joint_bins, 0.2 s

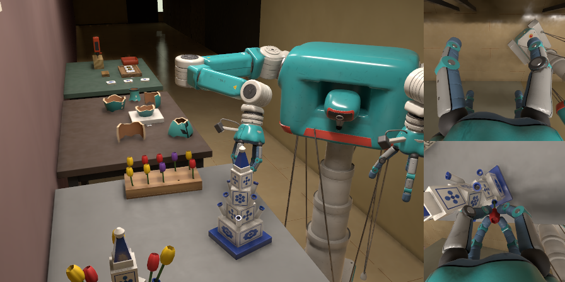R joints 79 56 -71 115 66 -79 -88, 497 -179 171, 43 4 -90, -88 25 -41, 17, tips 0 -15 123, 15 0 123, 0 16 123, -15 0 124. L joints 90 52 -70 84 -82 96 -39, 521 218 249, 0 0 -100, 0 -100 0, 126, tips 0 73 123, 73 0 123, 0 -73 123, -73 0 123. Torso joints 458. Base. Camera 1396 175 679, -82 -41 -40, -45 89 0

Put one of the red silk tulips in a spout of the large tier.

127 126 127 126 126 129 128 5 128 128 128 128 128 128 128 128 128 128 128 128 128 128 128 128 128 128 128 255 128 128 128 128 128 128 128 128 128 128 128 128 128 128 128 128
